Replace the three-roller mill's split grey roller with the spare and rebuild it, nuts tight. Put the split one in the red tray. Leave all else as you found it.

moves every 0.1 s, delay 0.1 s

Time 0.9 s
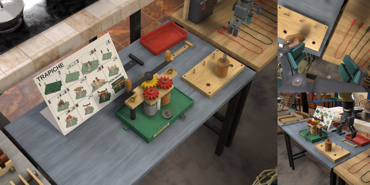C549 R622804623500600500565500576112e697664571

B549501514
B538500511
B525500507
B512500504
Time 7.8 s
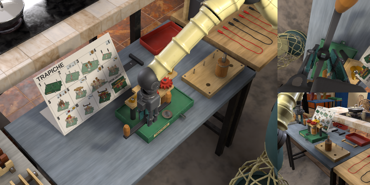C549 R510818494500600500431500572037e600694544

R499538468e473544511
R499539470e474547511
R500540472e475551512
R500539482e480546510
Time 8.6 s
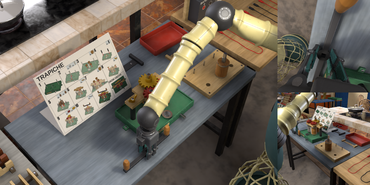C549 R510850476500600500431500572038e581731552

hold
hold
hold
hold
R500484500
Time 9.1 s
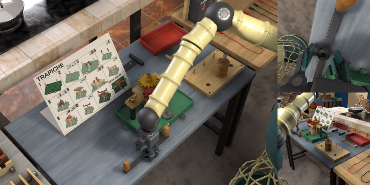C549 R510851476500600500431500572064e580733553

R500467501500500500488
R502456507e512477511
R505453513e515476518
R507455524e519474524
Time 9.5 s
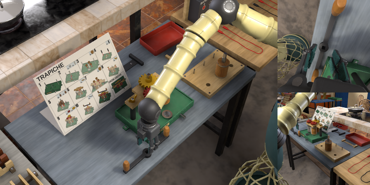C549 R510837478499600500431500572052e584726555

R510458532e522475529
R511460536e524477531
R511461537e525478531
R511462537e525480530
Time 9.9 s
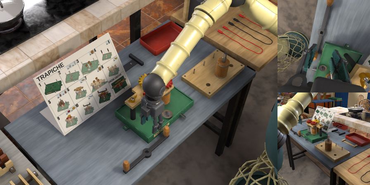C549 R515818492499600499431500572052e594714567

R511463538e526482529
R512469542e527486531
R514478546e528490533
R515486550e528493534
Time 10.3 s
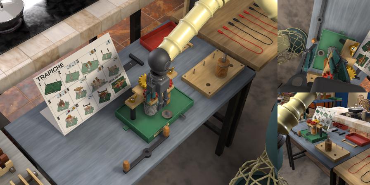C549 R520803509499600499431500572052e606706581

R516491551e529496535
R515493551e529499534
R515496549e527501531
R511508538e518505523
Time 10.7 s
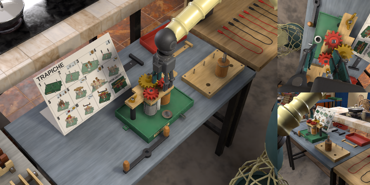C549 R527799532499600499431500572052e619704596

R507519524e507508514
R502518511e500508506
R500511503e498504502
R501505500e498502500
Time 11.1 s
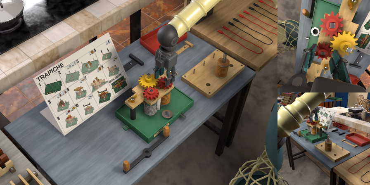C549 R530806541500600499431500572052e624707604

hold
hold
R500499499500500500460
R500500499500500500460
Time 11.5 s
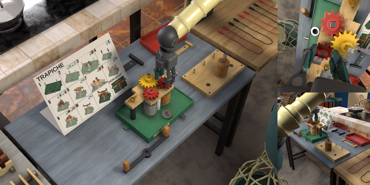C549 R530806541500600499431500572052e624707604

R500500500500500500460
R500500500500500500467
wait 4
R499500500
hold
hold
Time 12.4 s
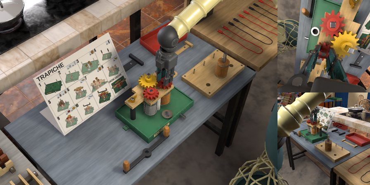C549 R530806541500600499431500572029e624707604

R499490499
R500478499
R501463500e511486498
R503458504e514486501
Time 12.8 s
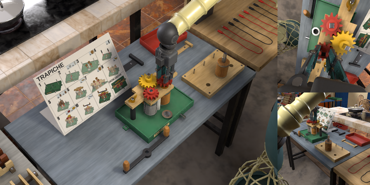C549 R530800541500600499431500572029e625705603

R510470519e521491510
R517488533e527498520
R522505541e529505527
R524513543e529508528
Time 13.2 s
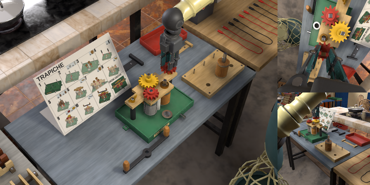C549 R535791551499600499431500572029e635701608

R523516542e529510526
R523516542e529511525
R524518542e529512524
R523519542e528513523
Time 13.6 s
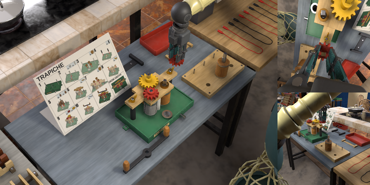C549 R546798570500600499431500572029e648706620

R522521541e528514521
R522521540501500500500e527515520
R523522540e527515519
R522521540e528514517
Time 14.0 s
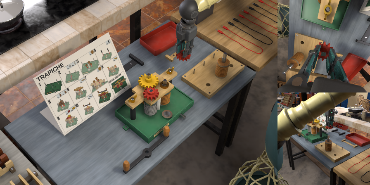C549 R556808588500600500431500572029e661712630

R522522540e528516516
R522522540e528517516
R522521540e527517515
R522522540e527517513
